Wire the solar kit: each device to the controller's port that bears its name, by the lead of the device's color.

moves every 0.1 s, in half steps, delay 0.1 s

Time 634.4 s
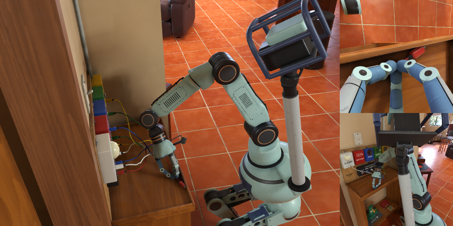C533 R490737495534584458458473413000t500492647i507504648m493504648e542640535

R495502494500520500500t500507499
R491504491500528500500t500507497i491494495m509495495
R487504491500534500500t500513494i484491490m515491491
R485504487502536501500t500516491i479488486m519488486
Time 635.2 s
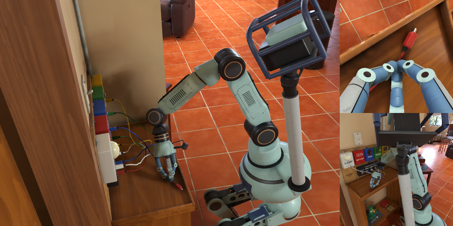C533 R485737491514584447426473438000t500495648i506504649m495504649e548637537

R498502489500528500500i480488487
R499502492500516500500t500508494i487492490m511492491
R499500494t500495498i501500496m497500496
R501498496t500486499i510506498m488506498
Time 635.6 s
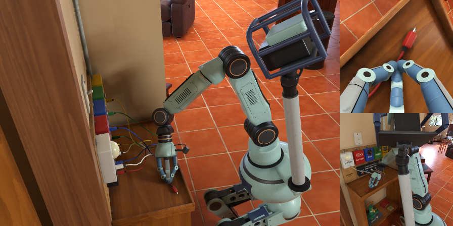C533 R484737489503584446416473454000t500494648i506504649m495504649e552635537

R501496496t500486500i511507499m488507499
R499494494
R499494494t500495500
R500488493i502501500
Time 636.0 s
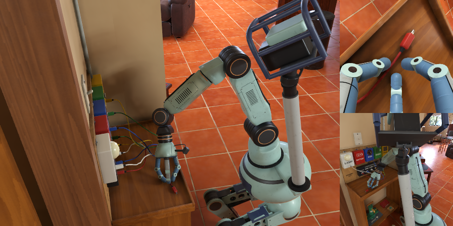C533 R484736488503584446415473454022t500480647i516509647m484509646e553635537

R501482491t500500499
R501482481t500501500
R501486471500498500500
R503490465500496500500
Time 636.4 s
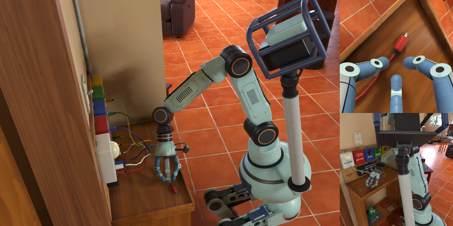C533 R484733486503584446415473454025t500479646i518510647m482510647e554634537

R504496466500494500500
R504500473
R503500482
R501500491
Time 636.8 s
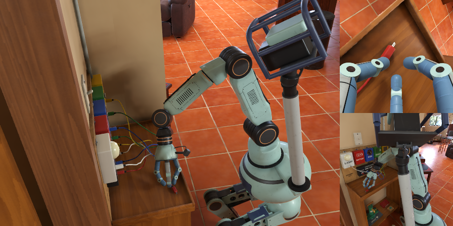C533 R485732479505584446417473451025t500480647i518510647m482510647e553635536

hold
hold
R500500500
R502498501
R506488502498494503500
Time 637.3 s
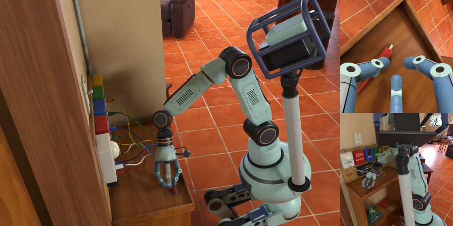C533 R485731477505584446417473451025t500480647i518510647m482510647e553635536

R512482504497482505500
R517488504496460502500
R518500505496446499500
R512514504497462498500
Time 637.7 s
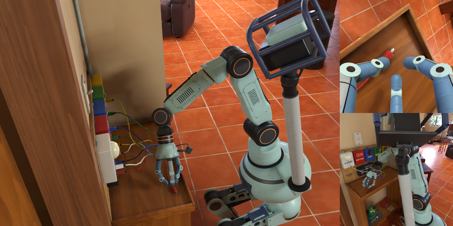C533 R488729478511583446426470439025t500480647i518510647m482510647e553635536

R509518501498486496500
R506512499501498496500
hold
hold
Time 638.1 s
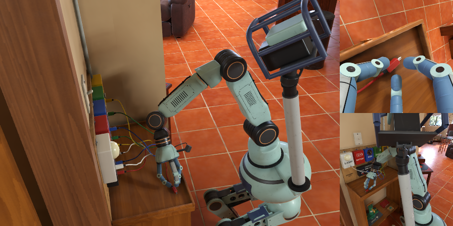C533 R490732479522582447437471428025t500480647i518510647m482510647e548637534

hold
R498506499
R495514497
R495518497
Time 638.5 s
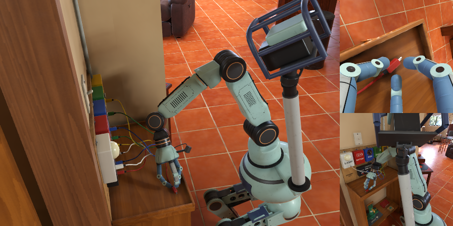C533 R490733478523582447437471428025t500480647i518510647m482510647e548637534

R498518499
R500514500
R500510500
R500506500
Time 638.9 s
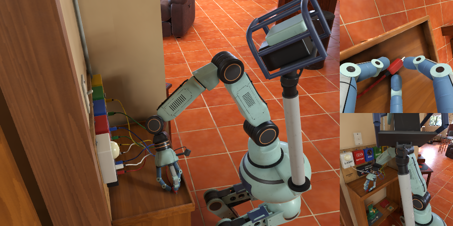C533 R490736478523582447437471428025t500480647i518510647m482510647e546638533

Rt500499500
hold
Rt500498501
Rt500503501i495497500m504497500
hold
Rt500504500i495497500m504497500
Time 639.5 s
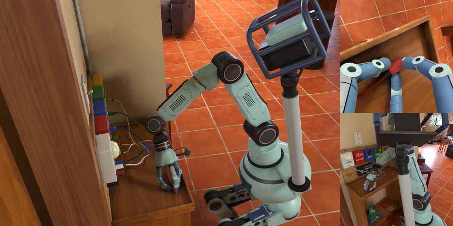C533 R490736478523582448437472428020t500482646i516509647m484509647e545639533

Rt500505500i495497500m504497500
Ri495497500m505497500
Rt500499500i495497500m500500499
Rt500502499i497498498m503497498
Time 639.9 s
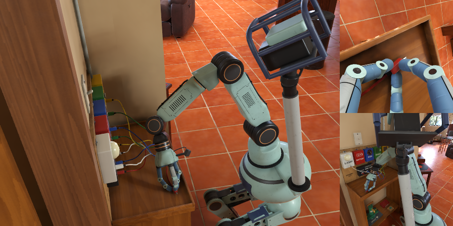C533 R490736478523582447437471428012t500485647i511506648m487508648e545639533

R500504500t500507497i492495495m509494495
R500506500t500507497
R500504500500500500500m508495496
hold
Ri494497497m507494496
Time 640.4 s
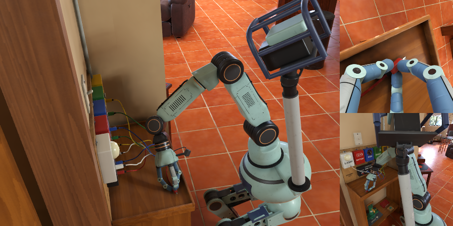C533 R489736478523582447436471428009t500486646i509505646m488508647e545639533

Ri495498498
hold
R502502501
R503492500
R504480501
R506466502t500507497m508492495
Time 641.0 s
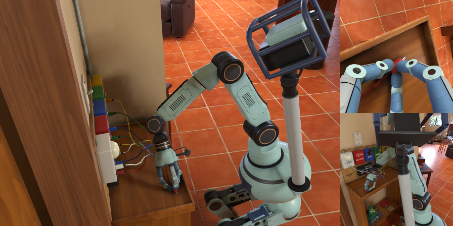C533 R490736478523582447436471428008t500487646i507504645m488508647e546638534

R506460502t500508496m510491494
R504474501t500509496i498498499m511490493
hold
hold
